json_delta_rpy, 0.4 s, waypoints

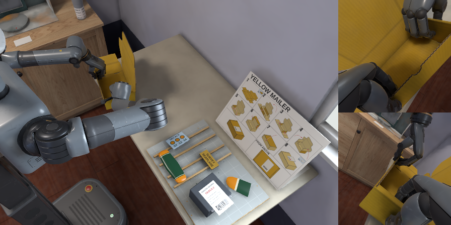R 468 89 891, 3 4 -100, 38 92 5, 4, tips 17 30 124, 24 51 117, 6 51 116, -13 50 111. L 485 275 901, -17 14 -98, -82 52 22, 0, tips 16 -38 122, 24 -53 122, 6 -51 122, -13 -48 119. Base. Camera 21 -731 2019, 41 42 -81, 71 -70 0

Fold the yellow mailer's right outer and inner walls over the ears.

{"right": {"position": {"x": 0.2, "y": 0.5, "z": -22.5}, "rotation": {"roll": -11.0, "pitch": 4.6, "yaw": -1.0}, "grip": 0.01, "thumb": {"thumb_x": 4.9, "thumb_y": 31.1, "thumb_z": -12.0}, "index": {"index_x": -0.9, "index_y": -10.7, "index_z": -6.0}, "middle": {"middle_x": 0.0, "middle_y": -9.6, "middle_z": -6.6}, "ring": {"ring_x": 0.9, "ring_y": -9.0, "ring_z": -6.0}}, "left": {"position": {"x": 2.7, "y": 1.5, "z": -1.5}, "rotation": {"roll": -0.1, "pitch": 0.8, "yaw": -0.2}, "thumb": {"thumb_x": 0.0, "thumb_y": 1.0, "thumb_z": 0.0}, "index": {"index_x": 0.0, "index_y": -1.8, "index_z": 0.1}, "middle": {"middle_x": 0.0, "middle_y": -1.6, "middle_z": 0.3}, "ring": {"ring_x": 0.0, "ring_y": -1.5, "ring_z": 0.1}}}
